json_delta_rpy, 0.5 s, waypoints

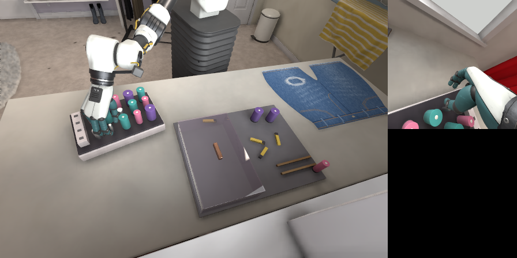R 524 -723 137, 0 0 -100, 70 -71 0, 34, tips 15 22 124, 24 71 125, 6 72 126, -10 41 66, -21 39 59. Base. Camera 934 -704 621, -46 35 -82, 52 85 8

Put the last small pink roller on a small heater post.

{"arm": {"position": {"x": 0.1, "y": 0.3, "z": 0.1}, "rotation": {"roll": -0.2, "pitch": -0.1, "yaw": -0.5}, "grip": 0.36, "thumb": {"thumb_x": 0.0, "thumb_y": -0.7, "thumb_z": 0.0}, "index": {"index_x": 0.0, "index_y": -0.7, "index_z": 0.0}, "middle": {"middle_x": 0.0, "middle_y": 0.1, "middle_z": 0.0}, "little": {"little_x": 0.5, "little_y": 0.1, "little_z": -0.8}}, "base": {"forward": 30.5, "left": -3.5, "turn_left": 14.2}}
